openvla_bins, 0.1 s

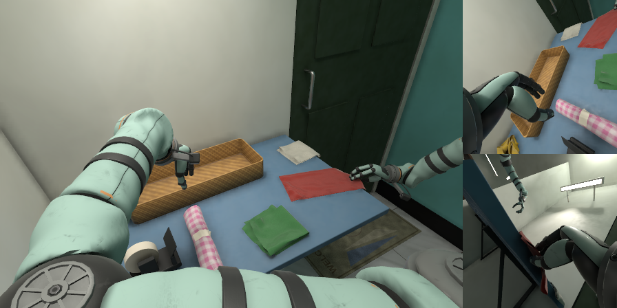R 434 88 859, -86 38 35, -52 -65 -56, 3, tips 13 31 105, 18 48 107, 3 45 105. L -106 57 577, 9 83 56, -9 56 -82, 35, tips 13 -16 104, 18 -63 106, 4 -63 105. Base. Camera 1370, -8 -83 -56

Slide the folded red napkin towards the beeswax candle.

129 128 128 128 128 128 0 128 128 128 128 131 128 128 128 128 128 128 128 128 128 128 110 128 128 128 128 128 128 128 128 128 128 128 128
